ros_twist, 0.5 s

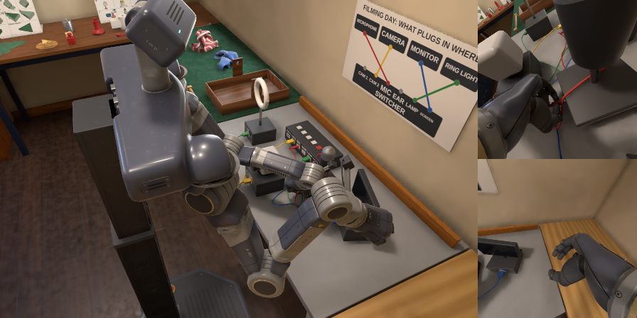R 442 -330 318, 24 35 -90, 82 -57 0, 29, tips 15 25 124, 23 69 126, 6 69 125, -10 40 66, -21 39 60. L 502 44 29, 20 -6 -98, 9 -99 8, 0, tips 14 -36 106, 19 -56 108, 6 -45 63, -10 -43 56, -22 -41 51. Base. Camera -36 -707 1011, 26 70 -67, 93 -36 -1

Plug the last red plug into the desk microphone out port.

right_twist: {linear: {x: 0.000, y: 0.000, z: 0.000}, angular: {x: 0.00, y: 0.00, z: 0.00}}
right_gripper: {position: 0.029}
right_thumb: {thumb_x: 0.000, thumb_y: 0.000, thumb_z: 0.000}
right_index: {index_x: 0.000, index_y: 0.000, index_z: 0.000}
right_middle: {middle_x: 0.000, middle_y: 0.000, middle_z: 0.000}
right_ring: {ring_x: 0.000, ring_y: 0.000, ring_z: 0.000}
right_little: {little_x: 0.000, little_y: 0.000, little_z: 0.000}
left_twist: {linear: {x: 0.004, y: -0.003, z: 0.001}, angular: {x: 0.00, y: 0.00, z: 0.12}}
left_gripper: {position: 0.000}
left_thumb: {thumb_x: 0.009, thumb_y: -0.009, thumb_z: -0.006}
left_index: {index_x: 0.001, index_y: 0.004, index_z: 0.000}
left_middle: {middle_x: 0.000, middle_y: 0.000, middle_z: 0.000}
left_ring: {ring_x: 0.000, ring_y: 0.000, ring_z: 0.000}
left_little: {little_x: 0.000, little_y: 0.000, little_z: 0.000}
cmd_vel: {linear: {x: 0.000, y: 0.000}, angular: {z: 0.000}}
